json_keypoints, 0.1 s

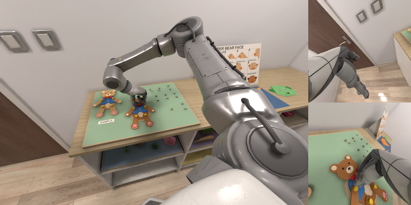R 578 -261 45, 0 0 -100, -12 -99 0, 0, tips 18 39 122, 19 61 124, 7 48 70, -11 45 63. L 564 369 334, 0 0 -100, -100 0 0, 104, tips 9 10 133, 25 -112 135, 6 -113 135, -11 -113 131. Base. Head -35 42. Camera 124 -47 499, 61 -43 -67, -57 -82 0
{"right": {"points": [577.7, -260.8, 165.1, 578.8, -250.6, 45.1, 576.4, -270.5, 45.1], "thumb": [17.8, 39.1, 121.9], "index": [18.8, 61.5, 124.0], "middle": [7.0, 48.1, 70.4], "ring": [-10.8, 45.3, 63.1]}, "left": {"points": [564.4, 369.1, 454.5, 502.2, 368.8, 334.7, 625.9, 368.9, 334.3], "thumb": [8.8, 9.9, 133.1], "index": [24.9, -112.5, 134.8], "middle": [6.5, -112.6, 135.3], "ring": [-11.4, -113.3, 131.3]}, "base": [0.0, 0.0, 0.000], "head": [-0.612, 0.733]}

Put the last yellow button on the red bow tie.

{"right": {"points": [578.1, -260.3, 162.5, 579.2, -250.1, 42.6, 576.8, -270.0, 42.5], "thumb": [17.7, 43.0, 120.5], "index": [19.9, 57.5, 122.2], "middle": [7.0, 48.2, 70.4], "ring": [-10.7, 44.5, 63.8]}, "left": {"points": [564.7, 369.4, 454.2, 502.4, 369.3, 334.4, 626.1, 369.4, 334.0]}}
